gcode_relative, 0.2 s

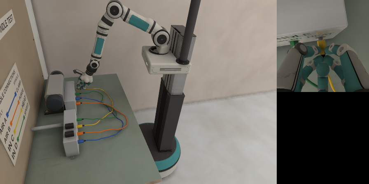R 643 -34 72, 47 -2 -88, -71 -60 -37, 18, tips 0 -21 147, 19 -6 147, 5 8 144, 12 -17 93, -7 -1 143. Base. Camera 422 1256 904, -15 -82 -56, -99 14 7

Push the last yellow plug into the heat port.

G91 G1 X0.4 Y-0.1 Z-0.2 A0.0 B0.0 C0.0 S2.9
